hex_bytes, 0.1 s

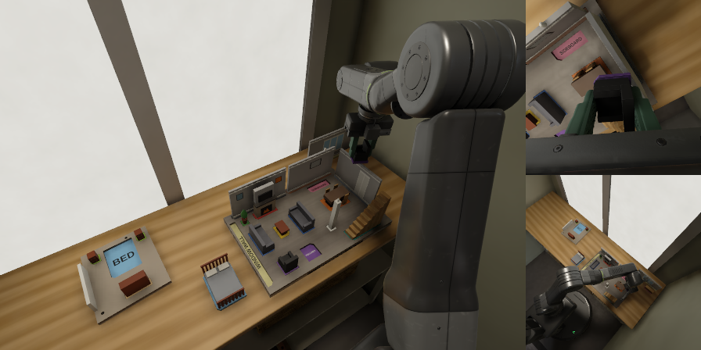R 272 532 633, 0 100 0, 100 0 4, 37. Base. Camera 731, -1 70 71, 100 2 0

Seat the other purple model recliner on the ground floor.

6E77637F18147FB963BC1800800800
